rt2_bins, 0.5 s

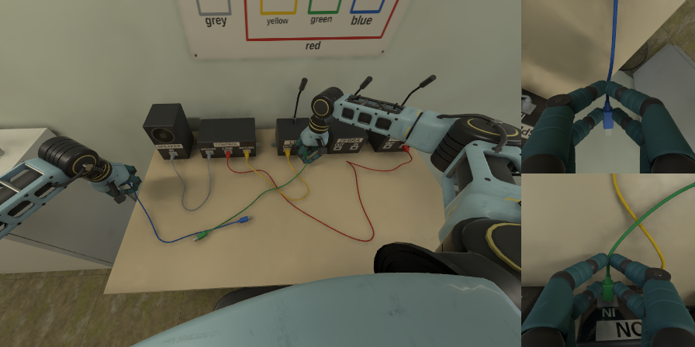R 501 -314 45, -1 7 -100, 20 98 7, 0, tips 19 -7 132, 19 8 132, -19 12 130, -19 -12 131. L 537 280 73, 30 3 -95, -36 93 -8, 0, tips 18 2 130, 19 -7 131, -19 -11 130, -19 11 131. Base. Head -17 55. Camera 120 -21 581, 55 -17 -82, -29 -96 0

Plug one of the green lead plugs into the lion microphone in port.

0 133 127 128 128 128 128 255 128 128 128 128 128 128 128 128 128 128 128 128 128 128 128 128 128 128 255 128 128 128 128 128 128 128 128 128 128 128 128 128 128 128 128 128
